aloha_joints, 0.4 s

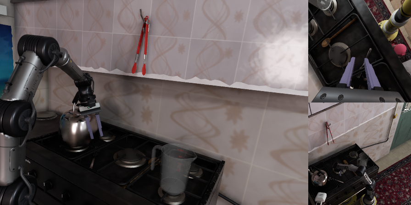R joints -25 4 24 89 -18 64 -19, 390 111 153, 13 -25 -96, -77 58 -25, 28. Camera -205 -470 507, 86 46 -22, 49 -86 11
[-0.442, 0.074, 0.420, 1.551, -0.317, 1.109, -0.325, 0.35]

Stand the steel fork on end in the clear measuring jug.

[-0.311, 0.142, 0.463, 1.687, -0.012, 0.854, -0.319, 0.35]
